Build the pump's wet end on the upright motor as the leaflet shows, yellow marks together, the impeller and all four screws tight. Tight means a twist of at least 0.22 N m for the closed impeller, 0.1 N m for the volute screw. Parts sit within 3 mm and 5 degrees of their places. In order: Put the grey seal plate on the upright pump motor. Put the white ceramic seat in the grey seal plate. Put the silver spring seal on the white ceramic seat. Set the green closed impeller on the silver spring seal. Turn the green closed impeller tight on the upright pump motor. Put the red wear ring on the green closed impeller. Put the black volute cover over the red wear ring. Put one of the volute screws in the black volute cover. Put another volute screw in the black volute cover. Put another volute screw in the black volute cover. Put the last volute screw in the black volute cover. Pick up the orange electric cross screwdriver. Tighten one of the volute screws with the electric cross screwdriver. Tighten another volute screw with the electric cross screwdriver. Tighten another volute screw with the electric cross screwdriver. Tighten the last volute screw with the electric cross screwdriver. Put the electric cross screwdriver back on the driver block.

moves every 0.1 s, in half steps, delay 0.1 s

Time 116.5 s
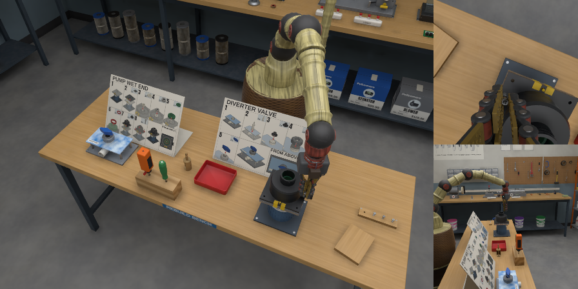C546 R571750435500600500400500504007e573650537

R494566501499502502500
R500540503
R502514504
R499502504
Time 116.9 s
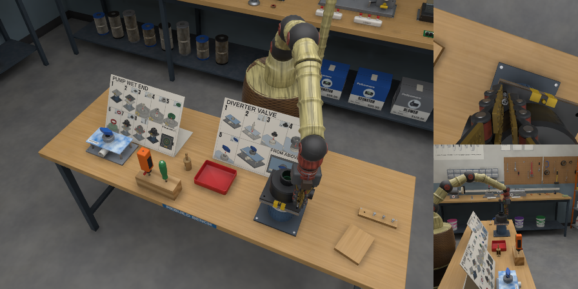C546 R569763435500600500400500507007e571655534

hold
hold
hold
hold
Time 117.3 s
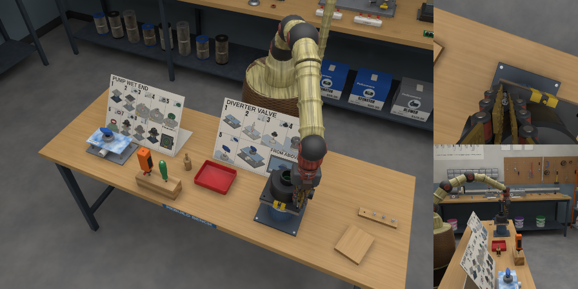C546 R569763435500600500400500507007e571656534

hold
R498498503503500500500
R499500502504500501500
R499502502506500502500
R499502502506500502500
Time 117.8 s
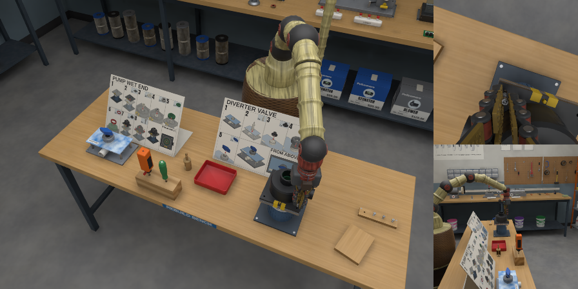C546 R569763435500600501400500507007e571657533

R499504502504500501500
R498506503
R499508504
R499510504
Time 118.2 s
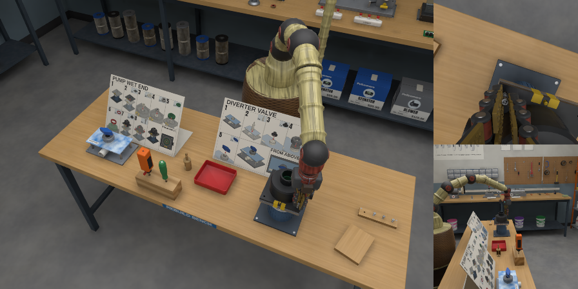C546 R569765434499600505400499506007e571660531

R498508503
R498508503
R498508503
R498508503
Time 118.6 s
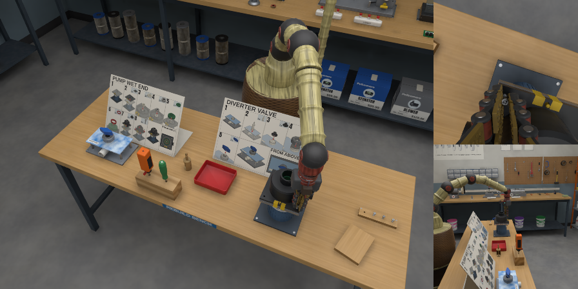C546 R569767434499600505400499507007e571660531

R498506503
R498504503
hold
hold
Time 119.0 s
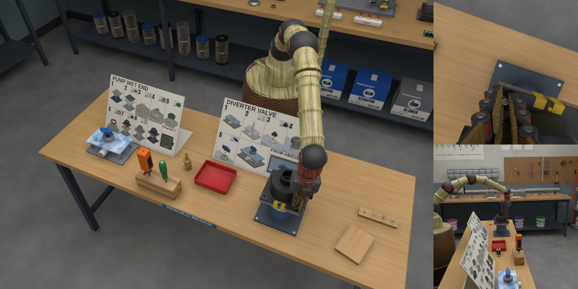C546 R569769434499600504400499506007e571661530

R500496503500500500510
hold
R498498503
hold
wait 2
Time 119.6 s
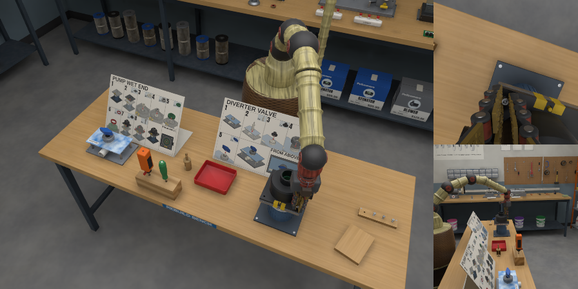C546 R569769434499600504400499506012e571661530

hold
hold
hold
hold
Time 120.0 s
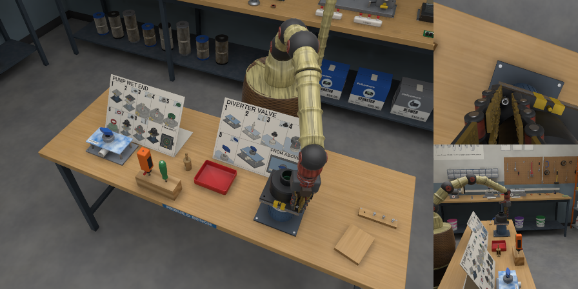C546 R569769434499600504400499507017e571661530

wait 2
R500486503
R500470503
R499442502
R499420504
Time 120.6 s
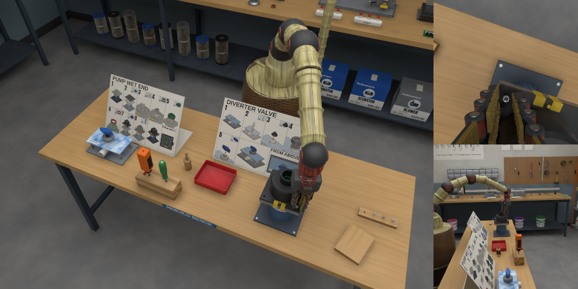C546 R569764434499600504400499506017e571659532

R515406506500494500500
R537412509501484498505
R568446514501472498500
R595484518501462498500
